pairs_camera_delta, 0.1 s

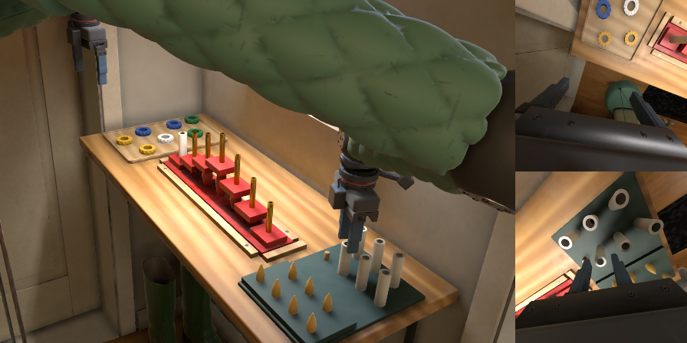R 169 127 1059, -5 88 46, 20 47 -86, 36. L -415 -246 1410, -6 88 46, 66 38 -64, 110. Base. Camera 684, 5 -88 -47

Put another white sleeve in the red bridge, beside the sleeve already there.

R: position x=-1 y=+16 z=+9 rotation rx=+0.1 ry=+0.0 rz=+0.0 | L: position x=+0 y=+0 z=+0 | base forward=+0 left=+0 turn_left=+0.0
